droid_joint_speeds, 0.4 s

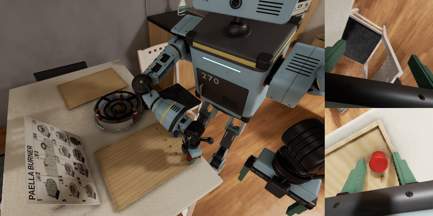R joints 90 5 -106 97 67 -75 126, 346 45 26, 0 0 -100, 48 88 0, 46. L joints -13 134 31 104 124 -73 33, 466 336 354, 0 0 -100, 0 100 0, 110. Torso joints 457. Base. Camera 762 269 815, -51 -50 -70, -69 72 -1

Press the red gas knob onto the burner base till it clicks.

[0.00, 0.00, 0.00, 0.00, 0.00, 0.00, 0.00, 0.95, 0.00, 0.00, 0.00, 0.00, 0.00, 0.00, 0.00, 0.00, 0.000, 0.000, 0.000, 0.000]
